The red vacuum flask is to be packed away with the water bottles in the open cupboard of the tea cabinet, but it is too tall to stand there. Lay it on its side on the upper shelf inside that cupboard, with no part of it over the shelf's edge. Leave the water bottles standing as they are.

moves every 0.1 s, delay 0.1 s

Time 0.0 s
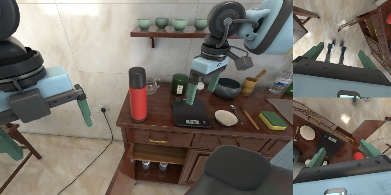C535 R543562339500600500421500439110e615517310 L455554291500600500578500562110e404517235

hold
R494496504500501500500
R485489509501503501500
R474483516502506501500
R465479522503508502500
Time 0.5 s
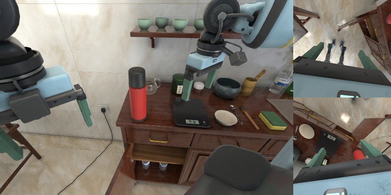C535 R537558343499600502418500443110e608508311 L455554291500600500578500562110e404517235

R458480526503509502500
R455482528504509502500
R454486529504510502500
R455489530504510503500
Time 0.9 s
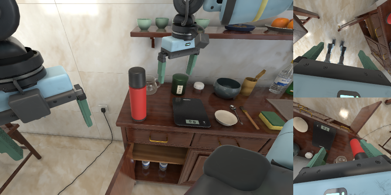C535 R518550354497600507411501455110e588494315 L455554291500600500578500562110e404517235

R455493531504510503500e455498517
R454495531505510502500e457510522
R458497529505509502500e460515522
R464498525504508502500e464515518
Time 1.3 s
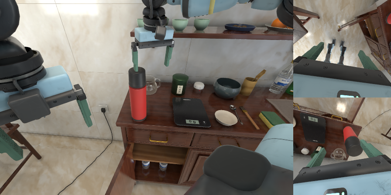C535 R498547367496599513405500467110e569496322 L455554291500600500578500562110e404517235

R472499520503507501500e471514513
R480500515502505501500e478511509
R488500509502503501500e488507505
Re496504503
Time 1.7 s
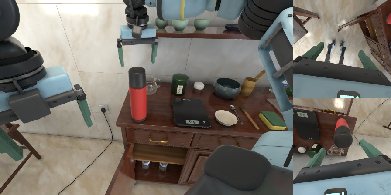C535 R488547373496599516403500475110e558500327 L455554291500600500578500562110e404517235

hold
hold
R500502500
R500513499
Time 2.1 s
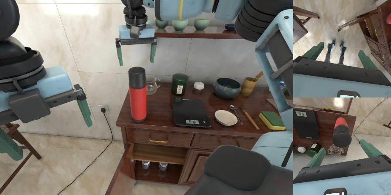C535 R488547373496598517403500475110e559501327 L455554291500600500578500562110e404517235

R500525497
R500534497
R500538498
R500535499
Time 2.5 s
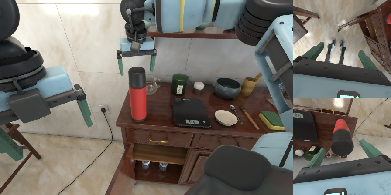C535 R488561372496598517403500475110e560505329 L455554291500600500578500562110e404517235

R500529499499500500490
R500521500
R500515500
R500507500
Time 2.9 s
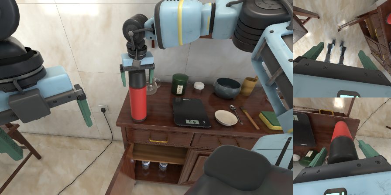C535 R488571372496599516403500475100e561508331 L455554291500600500578500562110e404517235

hold
hold
R500500500500500500460
R500500500500500500460
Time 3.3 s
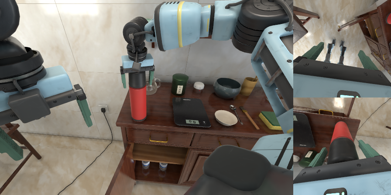C535 R488572372496599516403500475093e561508331 L455554291500600500578500562110e404517235

R500500500500500500460
R500500500500500500460
R501500500500500500490
R501500500500500500490
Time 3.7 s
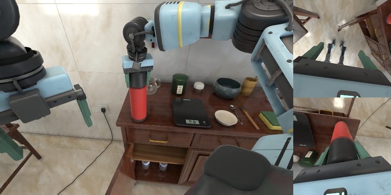C535 R488572372496599516403500475071e561508331 L455554291500600500578500562110e404517235

R500500500500500500490
R500500500
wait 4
R502491498500501500500
R506482495499503499500
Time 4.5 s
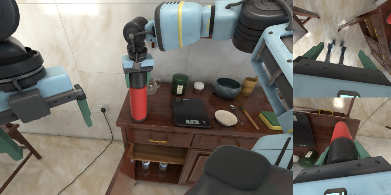C535 R488572372496599516403500475071e561508331 L455554291500600500578500562110e404517235

R515476488497506499500
R524476480495510499500e523493494
R530481473493514499500
R532487469491516500500
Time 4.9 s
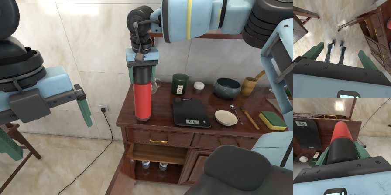C535 R496562366499599511401500487071e570504328 L455554291500600500578500562110e404517235

R531492468491516500500
R529494468491516500500
R526496469490516501500
R523497469490517501500
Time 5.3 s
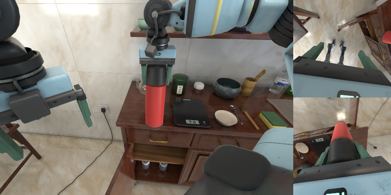C535 R509560352499600497401500511071e584505325 L455554291500600500578500562110e404517235

R520497470491517502500
R517497471491516503500
R514497471491516503500
R511497472491517503500
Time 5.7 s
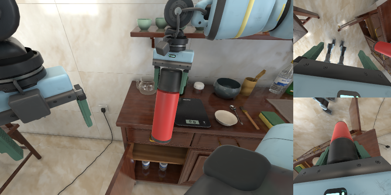C535 R518559339493599484406499535071e596509321 L455554291500600500578500562110e404517235

R510497474491517504500e524519494
R509497475492516505500
R507497475492516505500
R506497475492516505500
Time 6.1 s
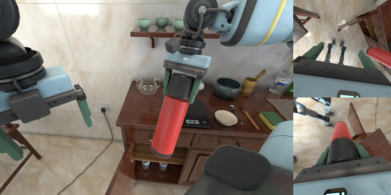C535 R522558328482595475418499558071e606518318 L455554291500600500578500562110e404517235

R506497477493516506500
R507497479494516507500
R506497483495513506500
R504497488496509504500
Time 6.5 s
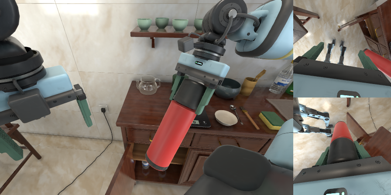C535 R525557318467590473435499576071e616531314 L455554291500600500578500562110e404517235

R502498494
R500499498499501501500
hold
hold
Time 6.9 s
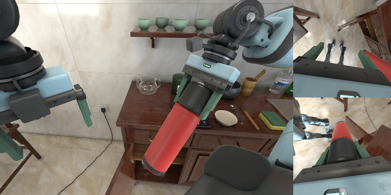C535 R526557316463589472439500580071e617534314 L455554291500600500578500562110e404517235

R493507502497502503500
R484516505495504506500
R474526508493506510500
R467533511491508512500
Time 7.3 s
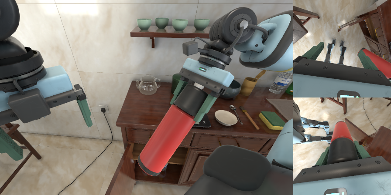C535 R521562317457585470443500582071e617536315 L455554291500600500578500562110e404517235

R466536512490509514500
R469535512491510514500
R474533510492510514500
R479532509493510514500
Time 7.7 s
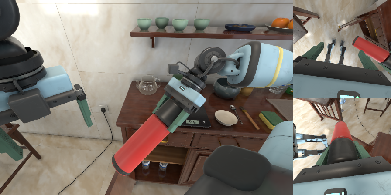C535 R507578322437570467455501589071e615538316 L455554291500600500578500562110e404517235

R486530507493512514500
R492527505494512514500
R498525503495513514500
R503524501496514513500
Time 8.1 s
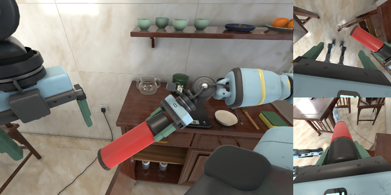C535 R502591325419553474471502596071e618546314 L455554291500600500578500562110e404517235

R507523499496514512500e517530477
R509523497497515511500
R510523496498516509500
R509523494498516508500
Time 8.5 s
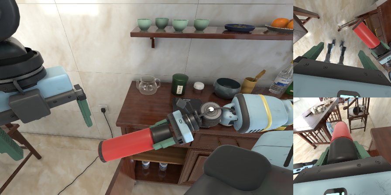C535 R505602325408538493493503600071e626559302 L455554291500600500578500562110e404517235

R508524494499516507500
R506525493500517506500
R505526492500518504500
R503526491499518502500
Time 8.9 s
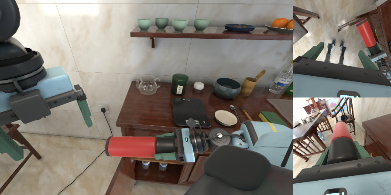C535 R508614322406531517520504598071e629571291 L455554291500600500578500562110e404517235

R502527492500518501500
R500528492500518501500
R500528490500517501500e492541470
R500528489500517500500e490543462
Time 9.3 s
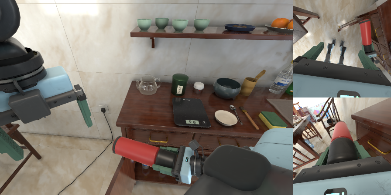C535 R509627318415531543546504588071e627584284 L455554291500600500578500562110e404517235

R499529489500518499500e486544456
R499529488500518499500
R500529488500518499500
R501529488500518498500
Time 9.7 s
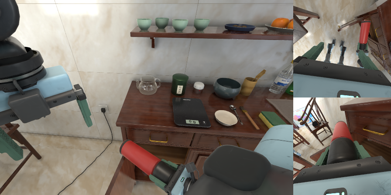C535 R510640313431533564569503572071e619601263 L455554291500600500578500562110e404517235

R502528488500518498500
R504526488500517499500
R504520490500514500500
R503513493500510500500
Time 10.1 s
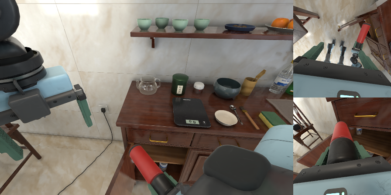C535 R511652308452535580586501551071e608611245 L455554291500600500578500562110e404517235

R502506497501505500500
R501501499
R500499500501500501500
hold
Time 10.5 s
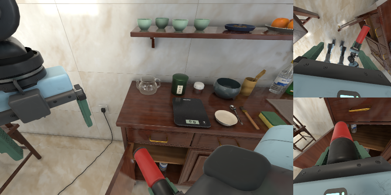C535 R511655306457535583589501546071e606612242 L455554291500600500578500562110e404517235

hold
R500502500e500503499 L500504500e499511503
R501509500e499508495 L500511500e498525507
R501516499e498514493 L500518501e498534509
R501521499e497518493 L499522500e498536509
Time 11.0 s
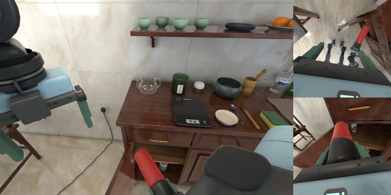C535 R512655306457535583589501546071e606612240 L455555290500600500578500562110e404523237

R500525500e496520494 L500527500499500500500e497539508
R500524501e496520495 L500526500e498536508
R500520500501500500500e497519496 L500521500e499531506
R500520500e498518496 L500521500e498529505
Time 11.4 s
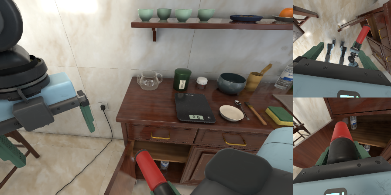C535 R514657303457535583589501546071e606611235 L457556288500600499578500562110e405529238

R500519500e497518497 L500521500e498528505
R500519501e498518497 L500520500e498527505
R499519501e497518497 L500520500e499528505
R499518500e497517497 L500519500e499527505
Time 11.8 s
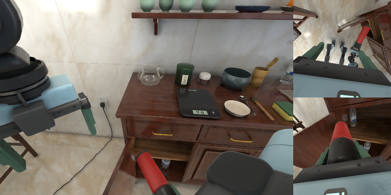C535 R515657302457536583589500546071e606610232 L458556287500600499578500562110e406532239

R500517500e498516497 L500518500e499526505
R500518500e498517497 L500519500e499526505
R500517500502500501500e498517496 L500518499501500500500e498524505
R500513501e498516495 L500514499e498519504
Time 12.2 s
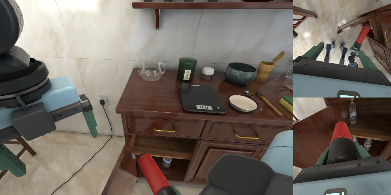C535 R517656300457535583589500546071e607609229 L460556285500600499578500562110e406534239

R500506501e499510495 L501507499e500510503
hold
hold
hold
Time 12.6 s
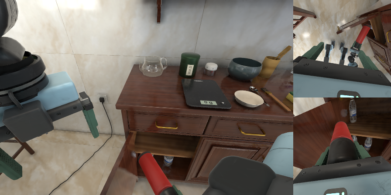C535 R518654299457535583589500546071e607606226 L461553283500600500578500562110e407532239

L499501500
hold
R502500507502502501500
R508503519503506501500
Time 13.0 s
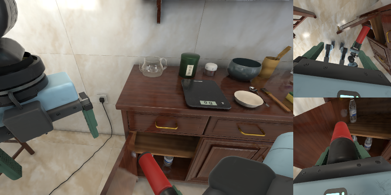C535 R518654299457535584589500545071e607607226 L461553283500600500578500562110e407532239

R513506532504510501500
R517508543505513502500
R519509549506514502500
R520510550506514502500
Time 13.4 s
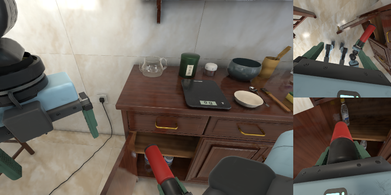C535 R524657315471529591595500530071e600613231 L461553283500600500578500562110e407532239

R518511549505513502500
R517511549505512501500
R516511549505511500500
R514511549504510500500
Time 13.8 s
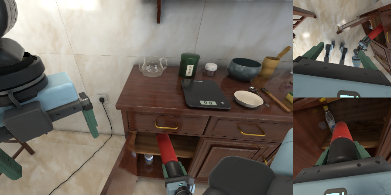C535 R532663336489522597599500511071e591620241 L461553283500600500578500562110e407532239

R512511549503509501500
R511512550503508501500
R509512550503506500500
R507512550503504499500
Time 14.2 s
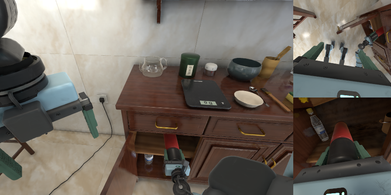C535 R537668359502519598600501498071e581624256 L461553283500600500578500562110e407532239

R506511547502503499500
R504510542
R501508535
R500506529
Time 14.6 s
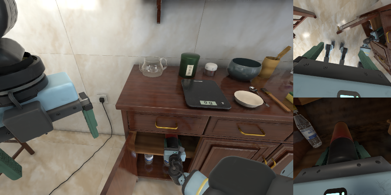C535 R539673378506517598600500494071e573623273 L461553283500600500578500562110e407532239

R499505522501499500500
R500504517
R500502510
hold
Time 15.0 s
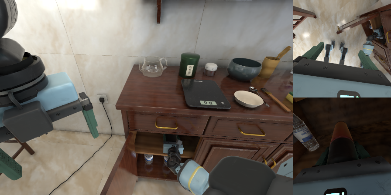C535 R539676388505517598600500495071e569621281 L461553283500600500578500562110e407532239

hold
R500498500
R500498500
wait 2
R500497499
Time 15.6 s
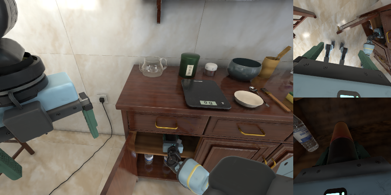C535 R539676388505517598600500495071e569621281 L461553283500600500578500562110e407532239

hold
hold
hold
R500500500
R500501500
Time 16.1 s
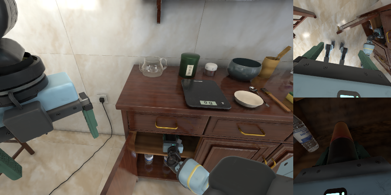C535 R539676388505517598600500495071e569621281 L461553283500600500578500562110e407532239

R500502500
R500503500
R500503500
R500503499
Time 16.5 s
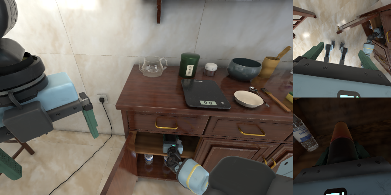C535 R539677388505517598600500495071e568621282 L461553283500600500578500562110e407532239

R500503499
R500503500
R500504500
R500499500501500500500
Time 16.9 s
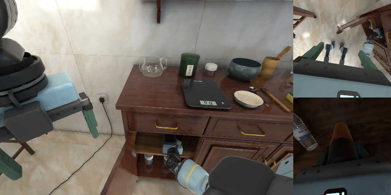C535 R539679388505516599600500495071e567621283 L461553283500600500578500562110e407532239

R500500499500500500500
hold
hold
hold
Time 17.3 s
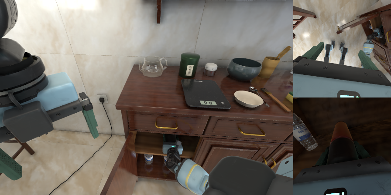C535 R539679388505516599600500495071e567621283 L461553283500600500578500562110e407532239

hold
R500500500499500500517
hold
hold
hold
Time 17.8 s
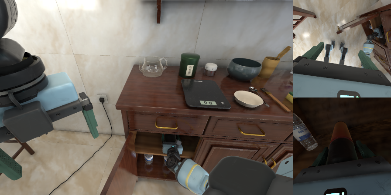C535 R539678388505517598600500495088e567621283 L461553283500600500578500562110e407532239

R500500500500500500520
R500500495
R499500487
R499499477
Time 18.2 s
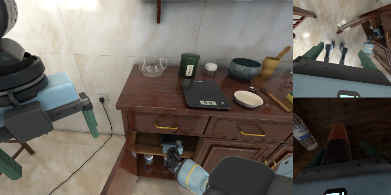C535 R539679387505517598600500495108e569622280 L461553283500600500578500562110e407532239

R499497469
R499495462
R498494458
R498492457
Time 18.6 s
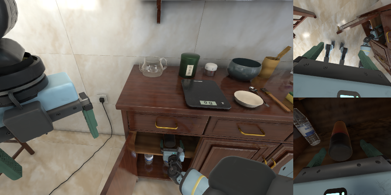C535 R538677372505517598600500495108e575624266 L461553283500600500578500562110e407532239

R499490457
R498488457
R498487458
R498488465
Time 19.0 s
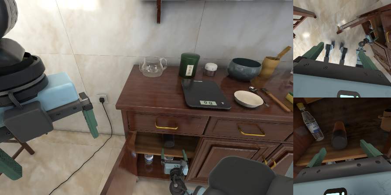C535 R537673353505517598600500495108e582623250 L461553283500600500578500562110e407532239

R499490474
R500494485
hold
hold
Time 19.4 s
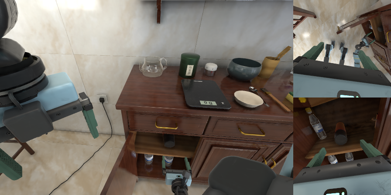C535 R537669343505517598600500495108e585622244 L461553283500600500578500562110e407532239

hold
hold
hold
R499501501
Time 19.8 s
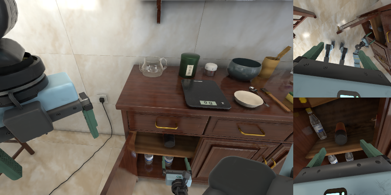C535 R537669343505517598600500495108e585622245 L461553283500600500578500562110e407532239

R499502501
R500501500
hold
hold
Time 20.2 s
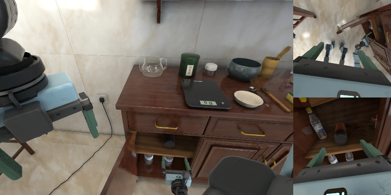C535 R537670343505517598600500495108e584622245 L461553283500600500578500562110e407532239

hold
hold
hold
hold
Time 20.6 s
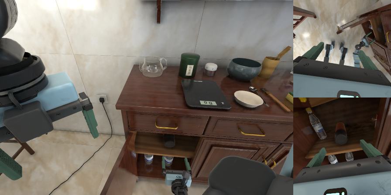C535 R537670343505517598600500495108e584622245 L461553283500600500578500562110e407532239

hold
hold
hold
hold
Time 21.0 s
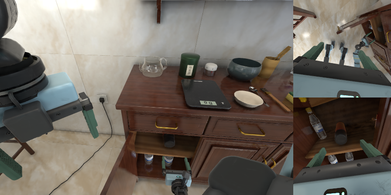C535 R537670343505517598600500495108e584622245 L461553283500600500578500562110e407532239

hold
hold
hold
hold
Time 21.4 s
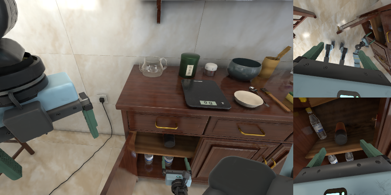C535 R537670343505517598600500495108e584622245 L461553283500600500578500562110e407532239

hold
hold
hold
hold
